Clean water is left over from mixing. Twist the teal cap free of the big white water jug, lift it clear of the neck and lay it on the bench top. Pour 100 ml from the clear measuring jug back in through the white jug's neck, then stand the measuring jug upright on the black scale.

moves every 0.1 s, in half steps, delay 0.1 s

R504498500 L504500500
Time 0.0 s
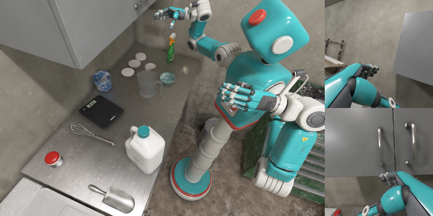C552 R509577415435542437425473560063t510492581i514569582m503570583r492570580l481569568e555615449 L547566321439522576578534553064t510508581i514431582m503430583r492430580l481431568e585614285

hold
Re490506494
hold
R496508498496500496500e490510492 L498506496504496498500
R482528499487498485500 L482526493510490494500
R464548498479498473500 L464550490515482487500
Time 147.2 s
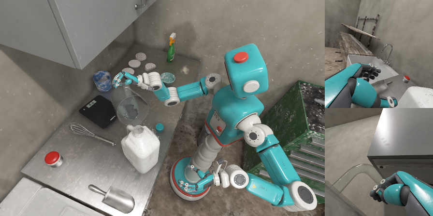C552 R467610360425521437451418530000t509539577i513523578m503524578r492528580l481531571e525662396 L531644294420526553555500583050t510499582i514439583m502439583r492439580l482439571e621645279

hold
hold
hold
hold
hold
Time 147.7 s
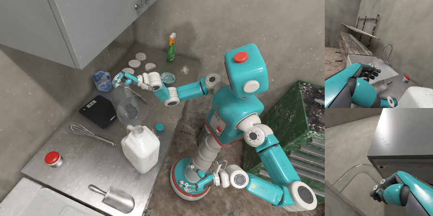C552 R467610360425521437451418530000t509539577i513522578m503524578r492528580l481531571e525662396 L531644294420526553555500583050t510499582i514439583m502439583r492439580l482439571e621645279

hold
hold
hold
hold
hold
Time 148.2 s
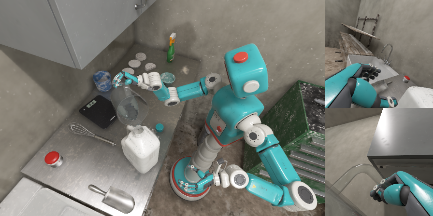C552 R467610360425521437451418530000t509539577i513522577m503524578r492528580l481531571e525662396 L531644294420526553555500583050t510499582i514439583m502439583r492439580l482439571e621645279

hold
hold
R504500502502500502500
R504500502504500502500
R504498502504500502500
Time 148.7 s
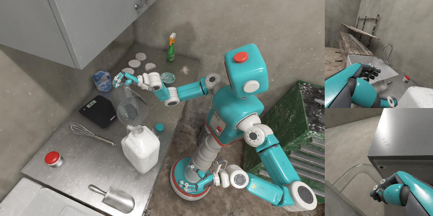C552 R467610360425521437452417529000t509539577i513522577m503524578r492528580l481531571e525662397 L531644294420526553555500583050t510499582i514439583m502439583r492439580l482439571e621645279

R504496500504500502500
R504496500
hold
hold
hold
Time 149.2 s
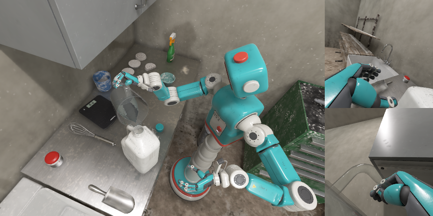C552 R467610359425522438453416528000t509539577i513522577m503524578r492528580l481531571e525662397 L531644294420526553555500583050t510499582i514439583m502439583r492439580l482439571e621645279

hold
hold
hold
hold
hold
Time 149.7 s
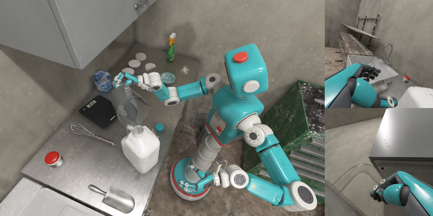C552 R467610359425522438453416528000t509539577i513522577m503524578r492528580l481531571e525662397 L531644294420526553555500583050t510499582i514439583m502439583r492439580l482439571e621645279

Ri498483485
hold
hold
Rt507518486i498482483l498497499
hold
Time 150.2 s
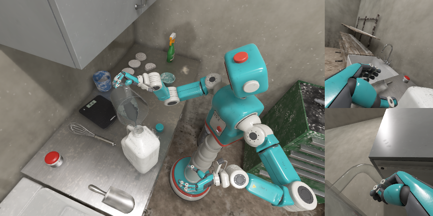C552 R467610359425522438453416528000t509540577i513523578m503524578r492528580l481531571e525662397 L531644294420526553555500583050t510499582i514439583m502439583r492439580l482439571e621645279

hold
Ri498483484
hold
hold
Rl499496499
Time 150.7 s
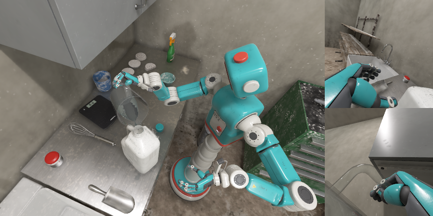C552 R467610359425522438453416528000t509540577i513522577m503524578r492528580l481531571e525662397 L531644294420526553555500583050t510499582i514439583m502439583r492439580l482439571e621645279

hold
hold
hold
hold
hold
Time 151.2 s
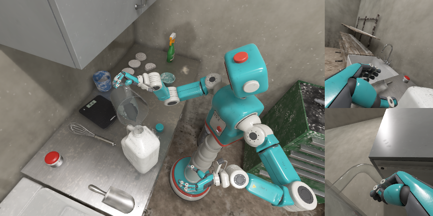C552 R467610359425522438453416528000t509540577i513522577m503524578r492528580l481531571e525662397 L531644294420526553555500583050t510499582i514439583m502439583r492439580l482439571e621645279

hold
hold
R501502508496500496500
R497508512492500495500
R495514516487500493500
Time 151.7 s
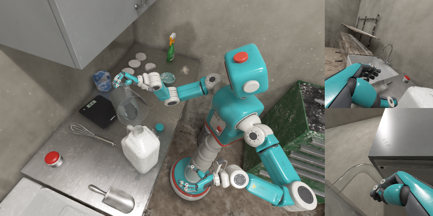C552 R467611360425521437451418530000t509540577i513522577m503524578r492528580l481531571e526662397 L531644294420526553555500583050t510499582i514439583m502439583r492439580l482439571e621645279

R493518521483500491500
R494518522481500489500i498483485
R492514523481500489500
R491512521481500489500
R491510521481500489500i498482483
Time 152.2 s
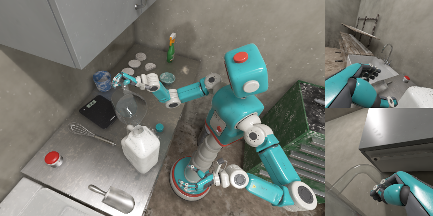C552 R464616365427517434444429543000t509540577i513523578m503524578r492528580l481531571e527666396 L531644294420526553555500583050t510499582i514439583m502439583r492439580l482439571e621645279

R493508521481500489500
R495506520481500489500
R495506518483500489500i498483484
R495508514483500489500
R495508514481500489500i498483485
